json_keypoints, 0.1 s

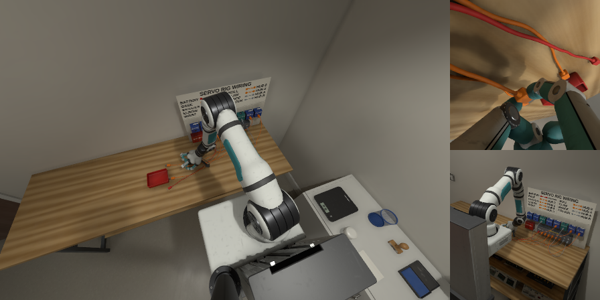R 561 245 44, 6 66 -75, 6 75 66, 36, tips 0 28 100, 14 -3 147, 16 20 108, -15 19 106, -12 -2 145. Camera 11 165 949, 53 -19 -83, -33 -95 0
{"arm": {"points": [553.6, 166.6, 134.1, 559.3, 224.5, 25.4, 562.9, 266.4, 62.3], "thumb": [0.0, 28.3, 99.6], "index": [14.4, -3.1, 146.7], "middle": [15.9, 19.9, 107.7], "ring": [-15.5, 18.5, 106.4], "little": [-11.7, -2.1, 145.4]}}

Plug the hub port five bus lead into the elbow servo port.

{"arm": {"points": [548.0, 152.2, 169.0, 557.2, 209.5, 60.4, 563.3, 251.0, 97.1], "thumb": [0.0, 28.2, 99.7], "index": [2.1, -1.2, 140.3], "middle": [16.1, 20.8, 107.3], "ring": [-15.4, 18.5, 106.7], "little": [-0.8, -1.9, 139.4]}}
